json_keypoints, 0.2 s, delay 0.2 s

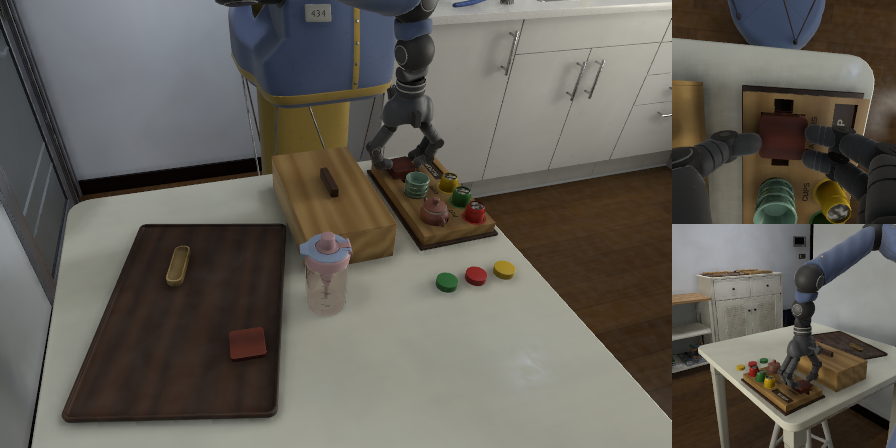R 543 26 50, -4 5 -100, 3 100 5, 45, tips 0 -36 160, 15 31 160, -15 31 160. Camera 1390 -461 636, -73 29 -62, 34 94 3
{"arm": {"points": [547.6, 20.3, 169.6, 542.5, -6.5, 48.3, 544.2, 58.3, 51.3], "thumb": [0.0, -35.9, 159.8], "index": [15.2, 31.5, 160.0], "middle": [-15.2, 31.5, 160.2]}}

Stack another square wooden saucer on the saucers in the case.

{"arm": {"points": [556.6, 12.2, 161.5, 546.0, -1.0, 40.1, 547.6, 48.7, 44.8], "thumb": [0.0, -30.8, 158.1], "index": [15.2, 28.4, 158.8], "middle": [-15.2, 28.1, 159.2]}}
